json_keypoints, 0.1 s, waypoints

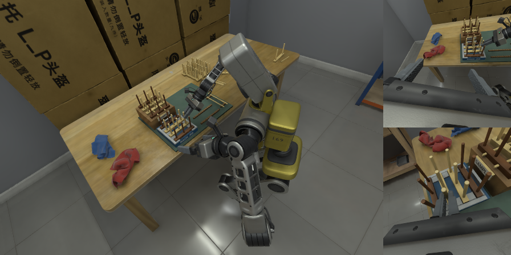R 441 28 122, 43 63 -65, 83 -56 1, 7. L 205 335 347, 85 -16 -50, -37 -86 -36, 110. Base. Camera -46 695 912, 38 -56 -74, -89 -43 -13
{"right": {"points": [389.8, -46.9, 199.9, 430.0, 36.1, 121.9, 452.7, 20.8, 122.1]}, "left": {"points": [102.1, 354.3, 406.6, 180.5, 279.5, 323.6, 228.6, 390.8, 370.6]}, "base": [0.0, 0.0, 0.000]}

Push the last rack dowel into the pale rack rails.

{"right": {"points": [390.4, -46.5, 188.6, 433.3, 34.5, 110.4, 450.2, 23.0, 110.5]}, "left": {"points": [102.3, 354.3, 406.3, 180.7, 279.5, 323.2, 228.8, 390.8, 370.2]}, "base": [0.7, 0.0, 0.001]}
